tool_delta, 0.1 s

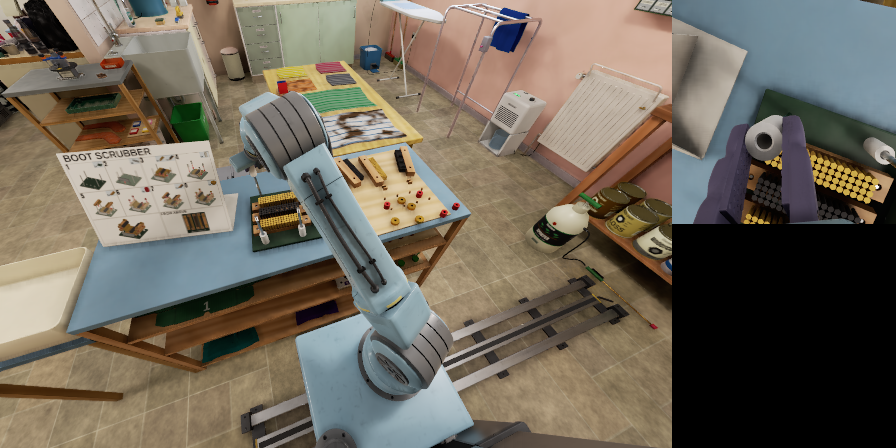R -277 494 647, -38 84 39, 71 0 70, 22. Base. Head -19 52. Camera 665, 0 78 62, 100 0 0

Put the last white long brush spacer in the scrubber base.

R484500525500500500478 B500500500
